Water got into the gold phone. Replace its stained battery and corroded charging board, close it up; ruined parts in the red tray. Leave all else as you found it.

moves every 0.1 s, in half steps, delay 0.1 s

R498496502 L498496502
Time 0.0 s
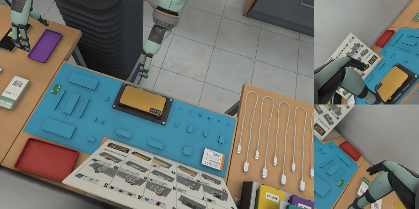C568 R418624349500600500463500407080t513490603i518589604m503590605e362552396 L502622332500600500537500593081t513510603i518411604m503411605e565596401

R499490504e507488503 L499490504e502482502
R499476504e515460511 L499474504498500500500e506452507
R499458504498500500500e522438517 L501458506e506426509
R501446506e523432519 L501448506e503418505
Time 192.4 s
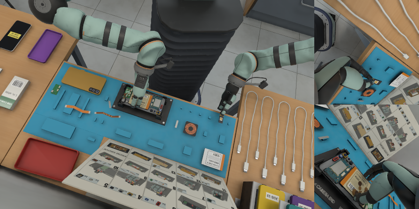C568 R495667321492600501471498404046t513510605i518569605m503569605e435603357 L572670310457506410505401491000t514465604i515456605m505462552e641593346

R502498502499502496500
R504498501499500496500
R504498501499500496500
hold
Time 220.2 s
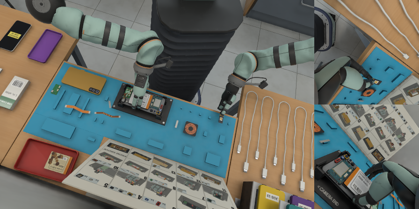C568 R496669321497600496471495404053t513507604i518572605m503573606e435600355 L572670310457506410505401491000t514465604i515456605m505462552e641593346

hold
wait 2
R500502502500500500500
hold
R498502500500500500500
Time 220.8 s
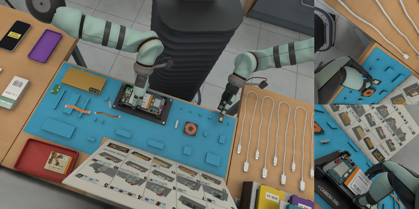C568 R496669321497600497471496404053t513507604i518572605m503573606e435600355 L572670310457506410505401491000t514465604i515456605m505462552e641593346

hold
hold
R498500502500500500500
hold
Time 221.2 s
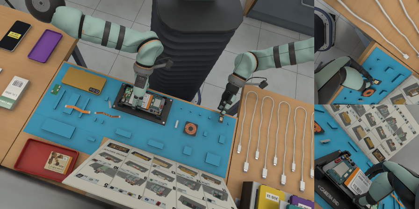C568 R496669321497600498471497404053t513507604i518572605m503573606e434600355 L572670310457506410505401491000t514465604i515456605m505462552e641593346

hold
R500496502
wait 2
Ri499491500m501494499
R500498502t501509500i499494500m500496499
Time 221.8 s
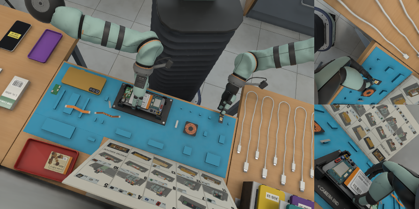C568 R496669321497600498471497404053t513507605i518572605m503573606e434600355 L572670310457506410505401491000t514465604i515456605m505462552e641593346

Rt500502500i500499500m500499500
Rt500499500i501501500m500501500
Rt500499500i501502500m500502500
Rt500498500i500502500m500502500
